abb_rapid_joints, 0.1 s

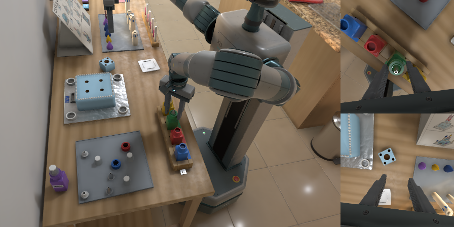R joints 124 79 -104 112 -77 105 -130, 458 -498 1068, 0 0 -100, -26 -96 0, 56. L joints 127 16 -119 135 107 -55 139, 380 49 966, 0 1 -100, 57 -82 0, 47. Torso joints 659. Base. Camera 768 632 1767, -35 -55 -75, -89 45 9
T_ROB_R: MoveAbsJ [124.2,78.7,-104.2,112.4,-76.6,105.1,-130.0], vmax, fine, tool0;
T_ROB_R: g_MoveTo 56.2;
T_ROB_L: MoveAbsJ [126.9,15.7,-119.0,134.8,106.8,-54.7,139.1], vmax, fine, tool0;
T_ROB_L: g_MoveTo 47.0;
Set_torso [658.6];
Set_base [0.0,0.0,0.0];

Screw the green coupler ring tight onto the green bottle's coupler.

T_ROB_L: MoveAbsJ [127.1,15.6,-119.4,134.6,107.2,-54.3,142.9], vmax, fine, tool0;
